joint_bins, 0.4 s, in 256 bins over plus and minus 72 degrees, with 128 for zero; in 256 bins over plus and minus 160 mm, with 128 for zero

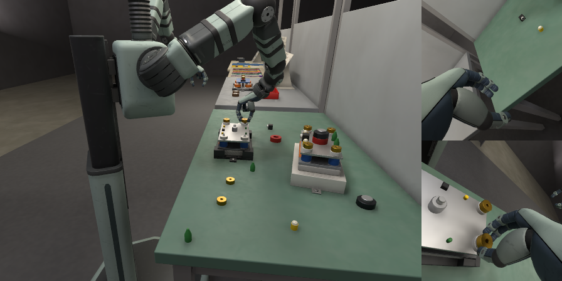R joints 128 8 25 98 -15 -46 -100, 425 -27 942, 0 0 -100, -53 85 0, 18, tips 11 25 104, 21 56 105, 5 55 105, -8 34 52. L joints 163 16 -55 127 -43 -14 -59, 374 389 1016, 0 -1 -100, -94 34 -1, 37, tips 12 -15 105, 20 -64 105, 5 -64 105, -8 -34 55. Torso joints 724. Base. Camera -76 -910 1248, 35 86 -37, 93 -37 1

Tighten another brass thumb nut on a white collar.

140 139 134 164 149 197 188 10 128 128 128 127 127 128 128 127 127 128 128 126 128 128 128 128 128 127 128 118 128 128 128 128 128 128 128 128 128 128 128 128 127 128 128 128
